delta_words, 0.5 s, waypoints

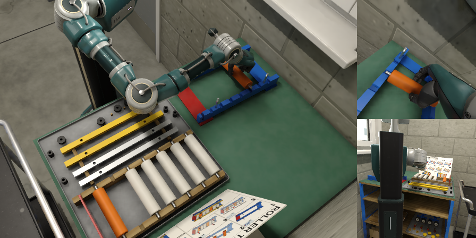R 279 946 795, -1 100 1, 85 0 53, 31, tips 16 24 124, 23 70 125, 6 70 125, -10 43 56, -22 41 51. Base. Camera 1013, 5 86 51, 100 -5 0

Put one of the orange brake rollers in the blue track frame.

R down 10 tipaway 0 open 3t500498500i500502500m500502501r500500500l500500500 B500500500
